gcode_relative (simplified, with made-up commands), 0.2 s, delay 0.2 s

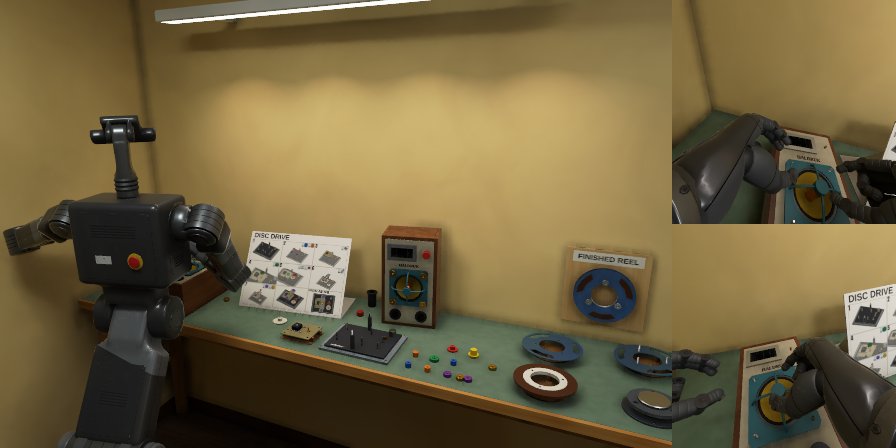R 451 102 220, 42 49 -77, 76 -65 0, 25, tips 15 19 124, 15 74 125, 7 44 74, -10 40 66, -21 39 59. L 487 201 240, 13 -76 -64, -98 -17 1, 36, tips 15 -21 124, 24 -72 125, 6 -72 125, -10 -40 66, -21 -39 59. Base. Camera -1314 -908 836, 94 21 -26, 21 -98 -2

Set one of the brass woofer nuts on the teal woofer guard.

T1 G91 G1 X-1.9 Y-20.1 Z3.7 A-0.1 B0.0 C-1.0 S24.9
T2 G91 G1 X14.1 Y-12.7 Z1.0 A2.1 B-0.1 C-1.3 S36.2
